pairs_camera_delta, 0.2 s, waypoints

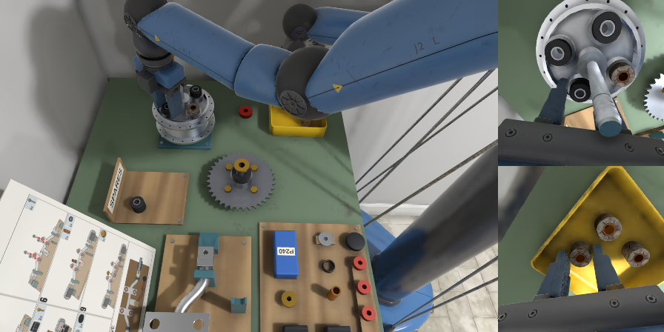R 99 -176 901, -4 56 83, 78 53 -32, 34. L -181 -134 763, -4 56 83, 80 51 -31, 38. Base. Camera 676, 4 -56 -83

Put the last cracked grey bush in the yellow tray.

R: position x=+0 y=-11 z=-24 | L: position x=+0 y=+0 z=+0 | base forward=+0 left=+0 turn_left=+0.0
